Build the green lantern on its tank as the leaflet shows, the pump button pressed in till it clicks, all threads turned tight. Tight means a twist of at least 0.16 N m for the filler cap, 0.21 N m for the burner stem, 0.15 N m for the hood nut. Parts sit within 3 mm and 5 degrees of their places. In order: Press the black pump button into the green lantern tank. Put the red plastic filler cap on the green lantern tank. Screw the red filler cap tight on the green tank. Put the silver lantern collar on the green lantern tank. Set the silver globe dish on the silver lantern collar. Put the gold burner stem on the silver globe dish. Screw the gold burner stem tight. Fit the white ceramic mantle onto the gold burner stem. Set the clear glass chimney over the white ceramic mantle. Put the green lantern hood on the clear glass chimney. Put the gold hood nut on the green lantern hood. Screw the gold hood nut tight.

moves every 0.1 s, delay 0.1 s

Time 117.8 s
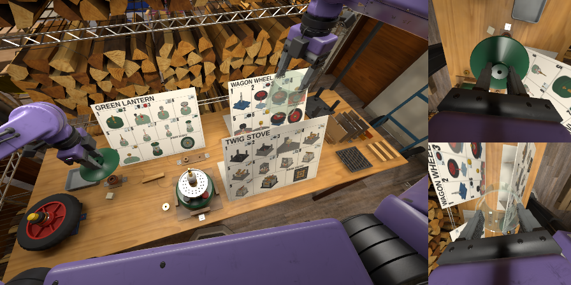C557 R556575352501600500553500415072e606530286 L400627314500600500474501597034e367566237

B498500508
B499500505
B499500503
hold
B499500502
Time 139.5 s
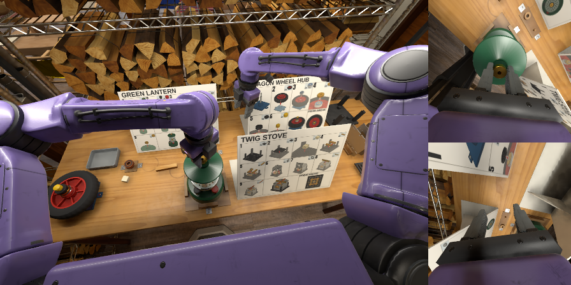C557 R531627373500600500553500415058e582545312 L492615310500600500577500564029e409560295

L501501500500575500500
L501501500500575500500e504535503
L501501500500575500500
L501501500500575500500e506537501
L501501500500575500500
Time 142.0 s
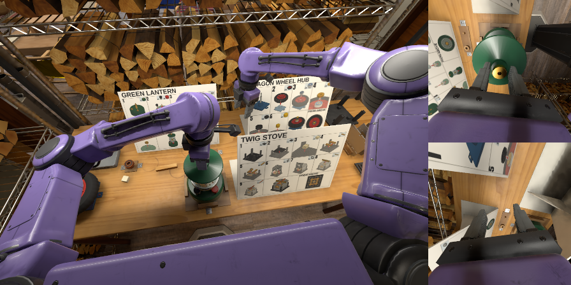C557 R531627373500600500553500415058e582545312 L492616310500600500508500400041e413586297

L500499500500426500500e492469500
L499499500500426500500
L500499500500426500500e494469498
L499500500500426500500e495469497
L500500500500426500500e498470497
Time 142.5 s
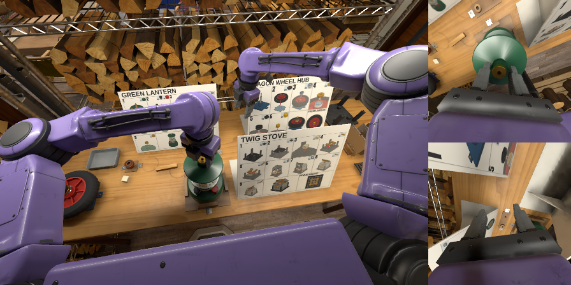C557 R531627373500600500553500415058e582545312 L492616310500600500592500462041e410572297

L500499500500426500500
L500499499500426500500e500468495
L500499499500426500500
L500500499500426500500e502471494
L500499500500425500500
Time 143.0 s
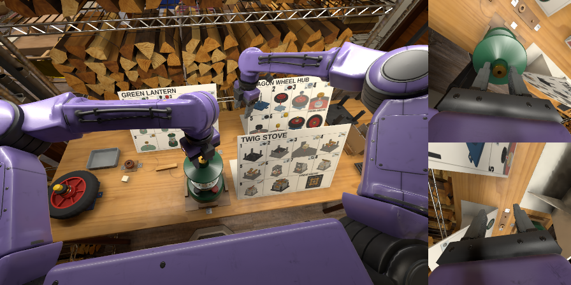C557 R531626373500600500553500415058e582545312 L492616310500600500576500565041e409558295

L500499500500426500500e505469492
L500499500500426500500
L500500500500426500500e508469490
L499499500500425500500e509469489
L499500500500426500500
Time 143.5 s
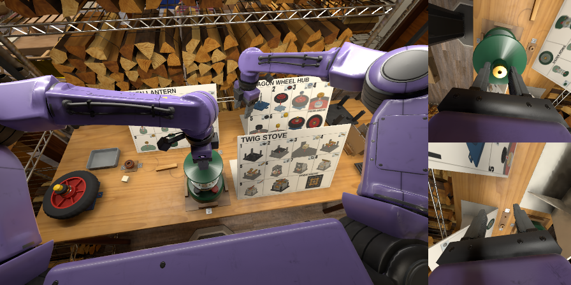C557 R531627373500600500553500415058e582545312 L492616310500600500475500597041e411544292

L499499500500426500500e513468486
L500500500500426500500
L500499500500426500500e517469484
L500499500500431500500
L500499500500441500500e515476485
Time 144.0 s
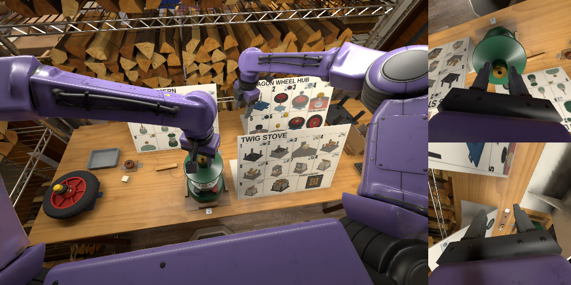C557 R531627373500600500553500415058e582545312 L492616310500600500402500521041e417530285

L500499500500457500500
L500500500500476500500
L500500500500491500480
hold
hold
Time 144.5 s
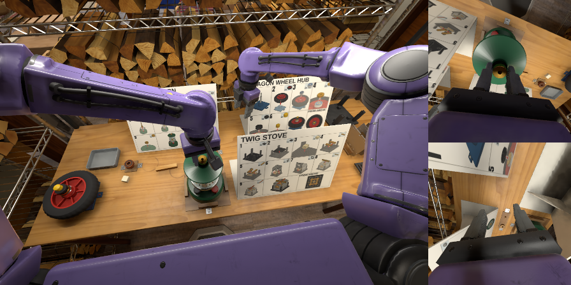C557 R531627373500600500553500415058e582545312 L492615310500600500404500473029e423523281

hold
L500500500500509500500
L500500500500524500500e490511507
L500500500500543499500
L500500500500559499500e481527516
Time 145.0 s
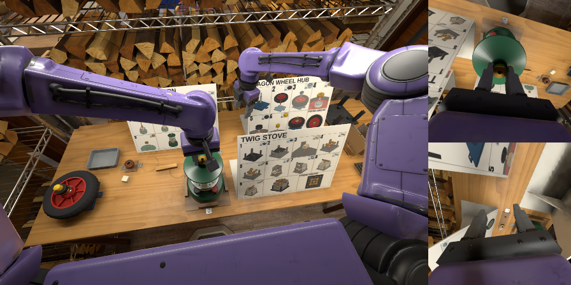C557 R531626373500600500553500415058e582545312 L492615310500600500401500488029e422524282

L500500500500569500500e481531518
L500500500500573500500
L500500500500574500500e484534516
L500500500499574500500
L500500500500574500500e488535513
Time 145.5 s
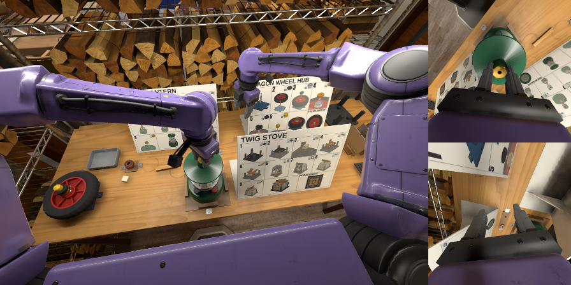C557 R531627373500600500553500415058e582545312 L492616310500600500438500579029e414536288

L500500500500574500500
L500500500500574500500e491535511
L500500500499574500500
L500500500500574500500e495535509
L500500500500574500500
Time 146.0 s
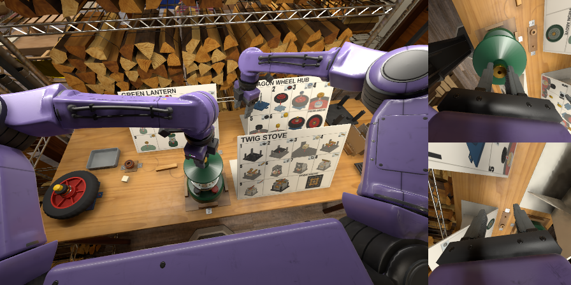C557 R531627373500600500553500415058e582545312 L492616310500600500543500590029e410551293

L500500500500574500500e497535507
L500500500500574500500
L500500500500574500500e499535505
L500500500500575500500
L500500500500575500500e503533504
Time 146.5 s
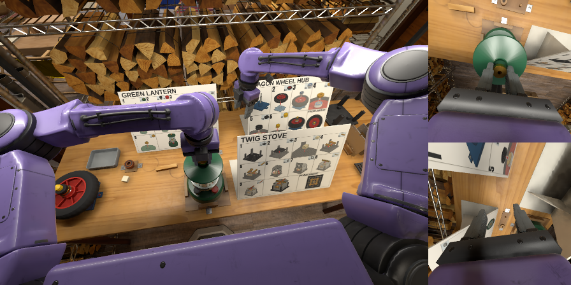C557 R531627373500600500553500415058e582545312 L492616310500600500600500503029e409565296

L500500500500575500500e504533502
L500500500500574500500
L500500500500574500500e508532501
L500500500500574500500e509533500
L500500500500574500500
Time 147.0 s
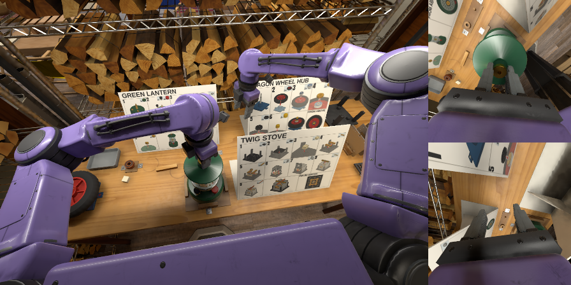C557 R531627373500600500553500415058e582545312 L492616310500600500547500412029e410579297

L500500500500569500500e510531498
L500500500500559500500
L500500500500543500500
L500500500500524500500
hold
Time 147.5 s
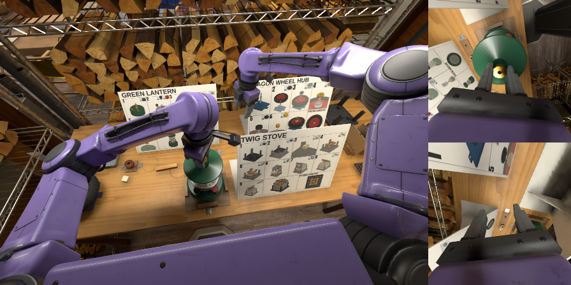C557 R531627373500600500553500415058e582545312 L492616310500600500461500408029e414591297

hold
hold
L500500500500500500512
hold
hold
hold
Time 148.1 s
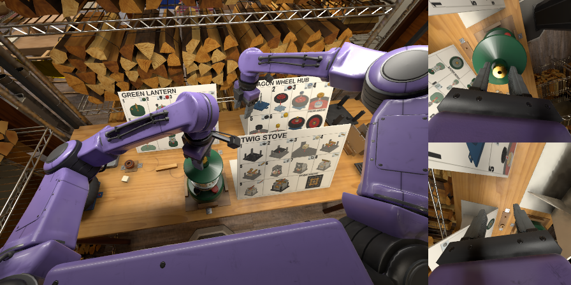C557 R531627373500600500553500415058e582545312 L492616310500600500457500410041e415591296

L500500499500497500500
L500500499500484500500
L500500500500467500500
L500500500500448500500e493479502
L500500500500436500500
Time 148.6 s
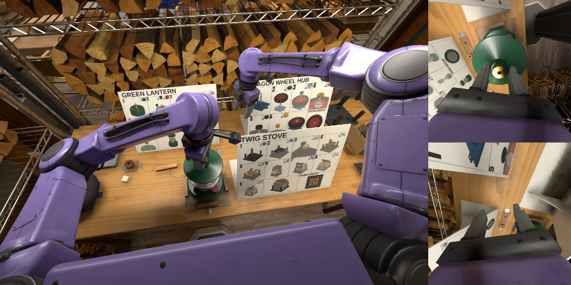C557 R531627373500600500553500415058e582545312 L492616310500600500479500402041e414589297

L500499500500429500500e493471502
L500499500500426500500
L500499500500426500500e493469500
L500499500500426500500
L499500500500426500500e496471498
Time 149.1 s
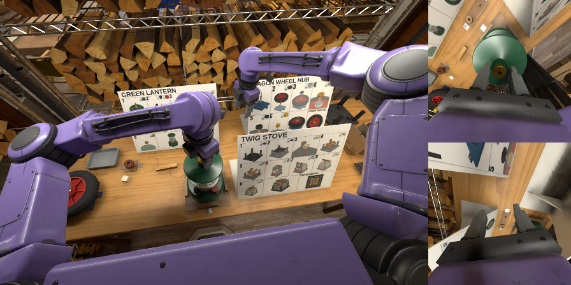C557 R531626373500600500553500415058e582545312 L492615310500600500575500434041e410576297

L499500500500426500500
L500500499500426500500e496469496
L500499499500426500500e500468496
L500499500500426500500
L500499500500426500500e501469494
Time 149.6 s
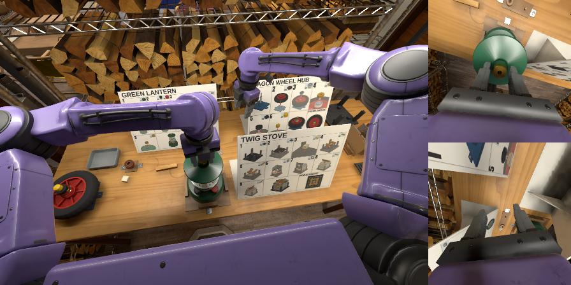C557 R531627373500600500553500415058e582545312 L492616309500600500593500537041e409563296

L500500500500425500500
L500500500500426500500e504469492
L500500500500426500500e506468491
L500499500500426500500e507470491
L500499500500426500500
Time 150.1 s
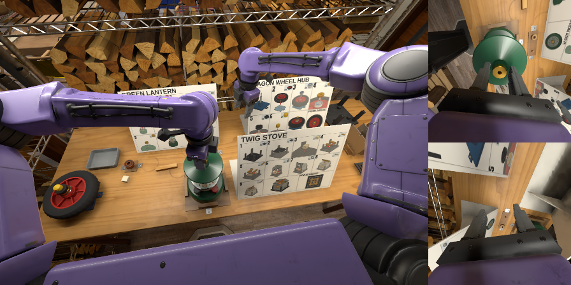C557 R531626373500600500553500415058e582545312 L492616310500600500508500600041e410549293

L500499500500426500500e510467488
L500500499500426500500
L500500499500425500500e514468486
L500499500500425500500
L500499500500427500500e517471484
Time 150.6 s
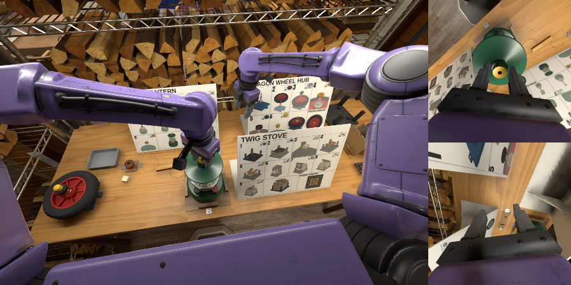C557 R531627373500600500553500415058e582545312 L492616309500600500414500552041e415534288

L500499500500436500500
L500500500500448500500
L500500500500468500500
L499500500500484500480
hold
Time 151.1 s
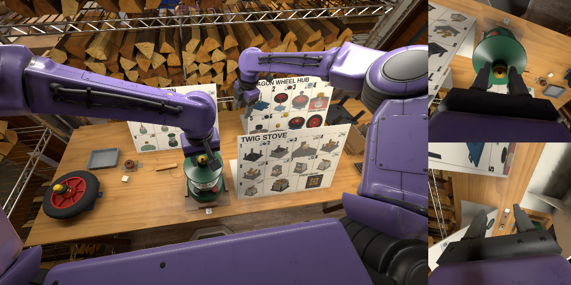C557 R531626373500600500553500415058e582545312 L492616310500600500403500474041e422523281

hold
L500500500
L500500500500503500500e496504503
L500500500500517500500e492509507
L500500500500533500490
L500500500500552500500e484523514
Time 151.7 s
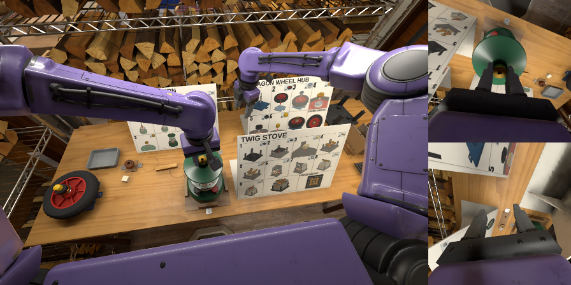C557 R531626373500600500553500415058e582545312 L492616310500600500403500477029e422524282

L500500500500564500500
L500500500500571500500e481533517
L500500500500574500500
L500500500500574500500e484535516
L500500500499574500500
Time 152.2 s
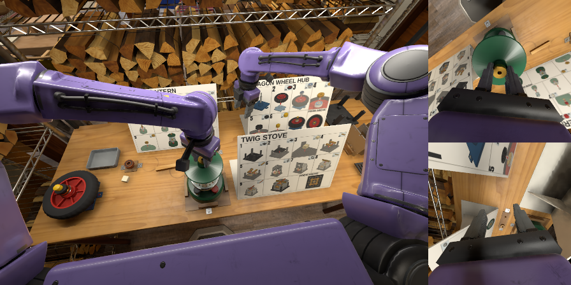C557 R531626373500600500553500415058e582545312 L492616309500600500422500563029e415535288

L500500500499574500500e489535513
L500500500500574500500
L500500500500575500500e492535510
L501500500500575500500
L501500500499574500500e496535509
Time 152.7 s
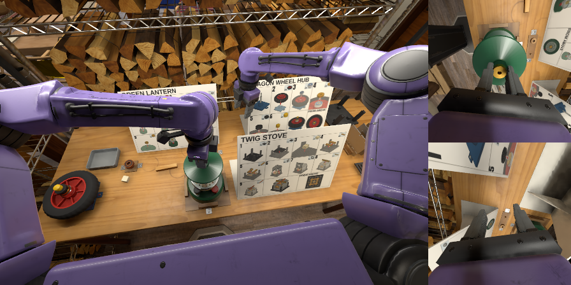C557 R531627373500600500553500415058e582545312 L492616310500600500521500598029e410549293

L500500499499574500500
L500500499499574500500e496535506
L500500499500575500500
L500500499500574500500e500533504
L500500499500574500500e503534504
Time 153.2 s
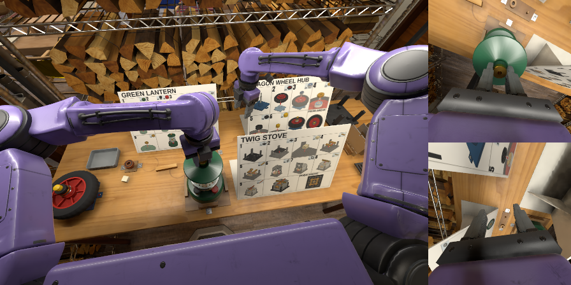C557 R530627373500600500553500415058e582545312 L492616310500600500597500524029e409563296

L500500499499574500500
L500500499499575500500e505533502
L500500499499575500500
L500500499500574500500e507534500
L500500499500574500500
